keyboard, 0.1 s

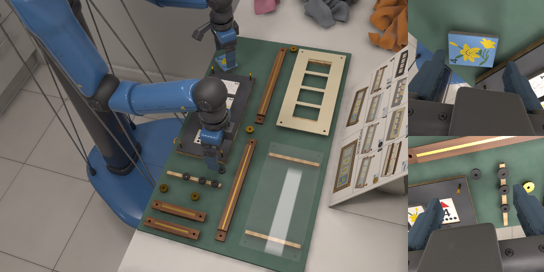R -69 954 621, 0 100 0, -33 0 -94, 94. L -46 1013 1021, 0 100 -1, 36 0 -93, 79. Base. Camera 1074, -9 82 57, 99 11 0

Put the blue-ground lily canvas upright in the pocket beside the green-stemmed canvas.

L> f6 w2 q1
